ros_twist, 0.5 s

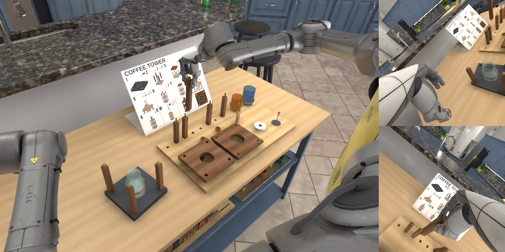R 667 -264 302, 0 0 -100, 98 -20 0, 4, tips 16 35 134, 19 63 136, 7 48 68, -11 47 60. L 726 286 262, 0 0 -100, -77 63 0, 60, tips 12 -13 134, 26 -89 135, 7 -89 135, -11 -44 71. Base. Camera 186 463 836, 42 -64 -65, -83 -56 2

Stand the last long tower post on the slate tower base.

right_twist: {linear: {x: 0.045, y: 0.240, z: -0.007}, angular: {x: 0.00, y: 0.00, z: 0.07}}
right_gripper: {position: 0.000}
right_thumb: {thumb_x: 0.004, thumb_y: 0.000, thumb_z: -0.001}
right_index: {index_x: 0.000, index_y: 0.000, index_z: 0.000}
right_middle: {middle_x: 0.000, middle_y: 0.000, middle_z: 0.000}
right_ring: {ring_x: 0.000, ring_y: 0.000, ring_z: 0.000}
left_twist: {linear: {x: 0.000, y: 0.001, z: 0.000}, angular: {x: 0.00, y: 0.00, z: 0.00}}
left_gripper: {position: 0.060}
left_thumb: {thumb_x: 0.000, thumb_y: 0.000, thumb_z: 0.000}
left_index: {index_x: 0.000, index_y: 0.000, index_z: 0.000}
left_middle: {middle_x: 0.000, middle_y: 0.000, middle_z: 0.000}
left_ring: {ring_x: 0.000, ring_y: 0.000, ring_z: 0.000}
cmd_vel: {linear: {x: 0.000, y: 0.000}, angular: {z: 0.000}}
